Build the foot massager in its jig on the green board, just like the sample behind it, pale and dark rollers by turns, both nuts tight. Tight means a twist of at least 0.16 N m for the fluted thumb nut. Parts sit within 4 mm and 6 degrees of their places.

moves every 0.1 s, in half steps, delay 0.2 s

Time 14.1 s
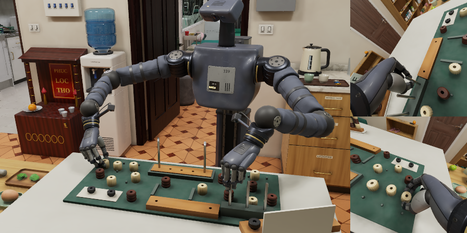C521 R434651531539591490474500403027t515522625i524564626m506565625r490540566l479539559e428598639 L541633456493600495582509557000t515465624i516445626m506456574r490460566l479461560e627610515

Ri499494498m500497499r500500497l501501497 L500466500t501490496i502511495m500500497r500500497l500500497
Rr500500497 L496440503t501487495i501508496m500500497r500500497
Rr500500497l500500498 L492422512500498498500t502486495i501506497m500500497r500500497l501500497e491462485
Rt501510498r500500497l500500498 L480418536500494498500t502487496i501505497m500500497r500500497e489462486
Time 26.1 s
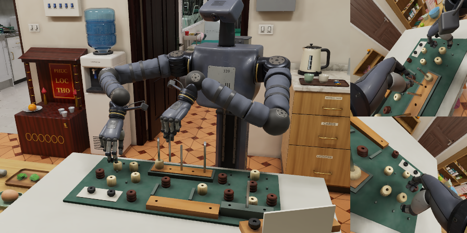C521 R448643527500600500474500403049t514515625i523579625m506578625r490540566l479539560e428592628 L497622518494600494570508571000t515463624i516445625m507455563r490457556l478459551e589607515

R500512500 L500510500
R500526500 L500520502
R500532500 L500526502e508508500
R500528498t501504500i500496500m500496500 L500526502
R500522500t501505500m500495500 L502520500
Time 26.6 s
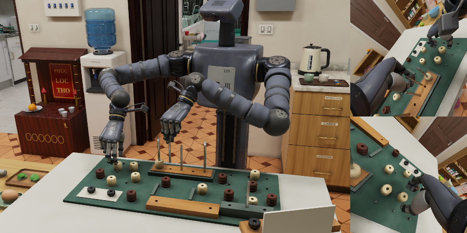C521 R448646527500600500474500403049t514515625i523579625m506578625r490540566l479539560e428594628 L497625518494600494570508571000t515463624i516445625m507455563r490457556l478459551e590609515

R500514500t500505500i500495500m500495500 L502514500
Rt500505500i500496500m500495500 L500512500
Rt500504500i500496500m500495500 L500512502t503489496
R500500500t500504500i500496500m500495500 L500508500
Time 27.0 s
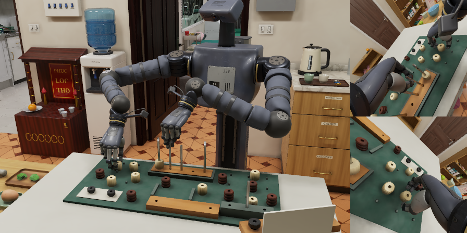C521 R448650527500600500474500403039t515520625i523574625m506573625r490540566l479539560e428595627 L497629518494600494570508571000t515463624i516445625m507455563r490457556l478459551e591610515

Rt500504500i500496500m500495500
Rt500505500i500496500m500495500
Rt500505500i500496500m500495500
Rt500500499i500496501m500500499 Lt500489496
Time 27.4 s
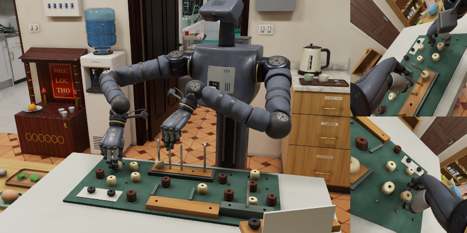C521 R448651527500600500474500403029t515524625i523569625m506567625r490540566l479539560e428596627 L497630518494600494570508571000t516463624i516445625m507455563r490457556l478459551e591611516

Rt500504499i501500500m500498499
Rt500509498i500498499m500496498r500500498l500501498
Rt501513497i499497498m500495498r500500497l500500497
Rt501509498i499497499m500496499l501500497
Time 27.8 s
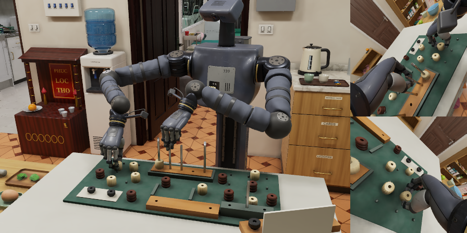C521 R448651527500600500474500403028t515524624i524568626m506566625r490540566l479539560e428596627 L497630518494600494570508571000t516462624i516445625m507455563r490457556l478459551e591611516

Rr500500497l501500497 L500506502
Ri500496499m500495499r500500497 L502510500
Rr500500497l500500498 L502510500
Rt500509498r500500497l500500498 L500508500t500492498i501509497
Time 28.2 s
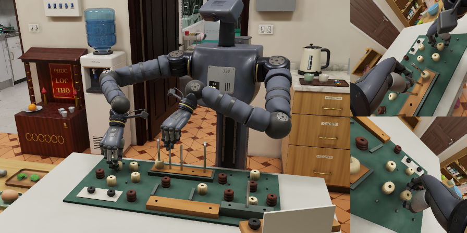C521 R448651527500600500474500403026t515526624i523568625m506566625r490540563l479539556e428596627 L497631519494600494570508571000t516462624i516445625m507455563r490457556l478459551e591612516

Ri499496499l500500498 Lt500497499i500503499
Rr500501497l500501498 L500502500t500501500i500499500
Rl500501498 Lt500502500i500498500
R502496500 Lt500503500i500497500
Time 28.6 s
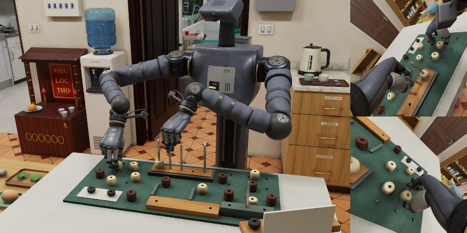C521 R448651527500600500474500403026t515526624i524568625m506566625r490540559l479539554e428596627 L497632518494600494570508571000t516463624i516444626m507455563r490457556l478459551e591612516

R502484500500498500500r499501498l500501499 L500496500t500504500i499496500
R504466499500496500500 L500490500i499496500m500500502r500501502l500501502
R512444498500492500500t501510498r500501499l500501499 L500472502t500507500i499492500m500501507r500502506l501502505
R526426495500488500500m500495498r500502499 L504454499m500500505r500501504l500501504
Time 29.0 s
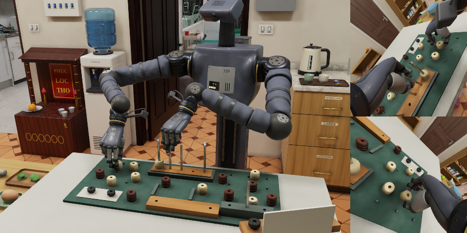C521 R448648527500600500475500403026t515526624i523568625m506566625r490541557l478541552e428594627 L497632518494600494570508571004t516467624i516441625m507455563r490457556l478459551e591612516

R547420491500484500500i499495499e498466480 L515440483500506500500i500495500m500503505r500503504
R567422487500480500500 L532438463500514500500m500502504r500502504l500500502
R579426485500480500500 L552454439500520500500i500499500
R584430482500480500500t500511498m500495498 L567474422500522500500
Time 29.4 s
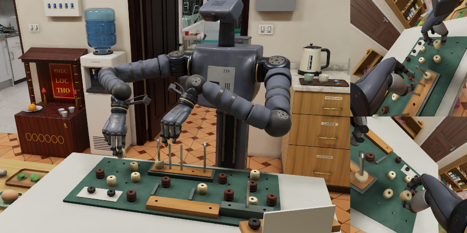C521 R455633526500600500485500401026t516526624i523568625m506566625r490543556l478542551e428588623 L499622516494600494573508568013t515473624i515434625m507457570r490460561l478460555e593606513

R586434482502480500500 L571486415500524500500m499499502r500500502l501500502e595488488
R586434484502480500500 L571490415500526500500r500499502
R586438484500480500500m500494498 L571492415500526500500
R588442483500480500500 L571496415500524500500m500499501l500500501
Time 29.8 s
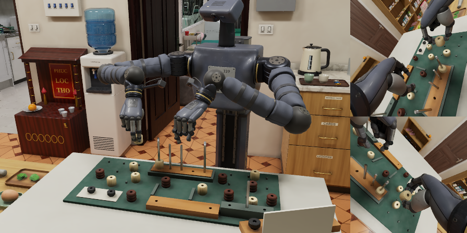C521 R474618522500600500500500400026t515526625i523568625m506566625r490543556l478542551e431583612 L513616500493600495583508555013t515473624i515433626m506458573r490461565l478460558e612604511

R592450482500482500500 L571500415500524500500m500499501
R596460480500482498500e533472437 L571500415500524500500
R590482481500482498500 L571502415500524500500l500501501
R579504485500484500500 L571504415500526500500
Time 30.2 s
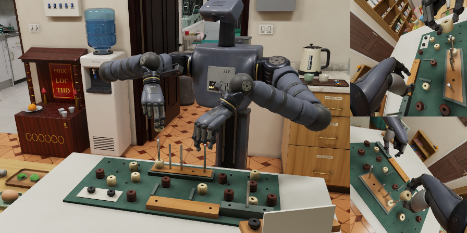C521 R493606519500600500515500401025t515526625i523568625m506566625r490543556l478542551e437578598 L529616481493600497592508538014t515473624i515433626m506457574r490460566l478460559e626602512

R549524491500488500500 L569508416500526500500
R522532496500492498500 L566510418498524500500
R504526499 L554518433498520500500
R498514502 L542522451500516500500
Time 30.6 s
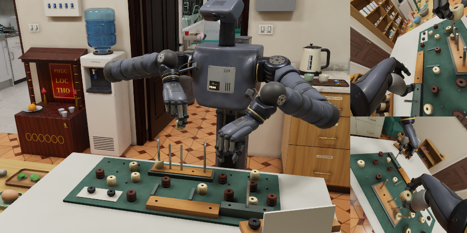C521 R508608516500600500525500403025t515526625i523568625m506566625r490543556l478542551e442579591 L545617463492600499597508521014t515473624i515433626m506457574r490460566l478461560e629600512

R498506502 L525522471500512500500
L514518487
L503510495498502498500
hold
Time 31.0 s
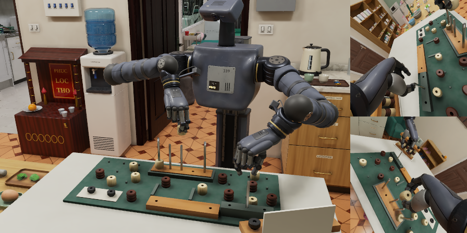C521 R508611516500600500526500403025t515526625i523568625m506566625r490543556l478542551e441580591 L552621454491600500599509510014t515473624i515433626m506457574r490460566l478461560e627600512

hold
L500500502
R500500500 L500502502
R500508500 L500510500
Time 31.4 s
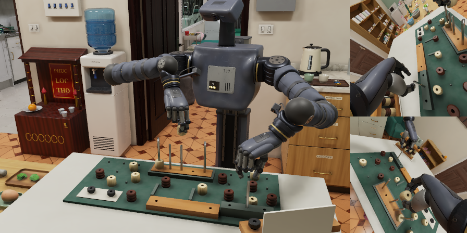C521 R508611516500600500526500403025t515526625i523568625m506566625r490543556l478542551e441580591 L553622453492600499599508509014t515473624i515433626m506457574r490460566l478461560e627600512

R498518500 L500520500
R498528500 L500530500
R498532498 L500534502
R498530500 L500532502
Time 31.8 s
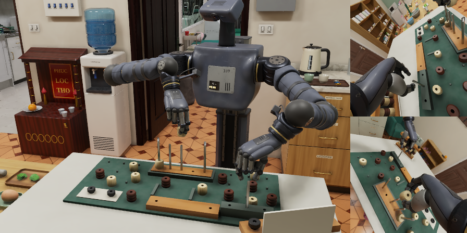C521 R507613516500600500526500403025t515526625i523568625m506566625r490543556l478542551e441582592 L553625453492600499599508509014t515473624i515433626m506457574r490460566l478461560e627602512

R498526500 L500526500t500496500i500505500
R500518500 L500518500t500495500
R500510500 L500512502i500506500
R500508500 Lt499496500i500506500
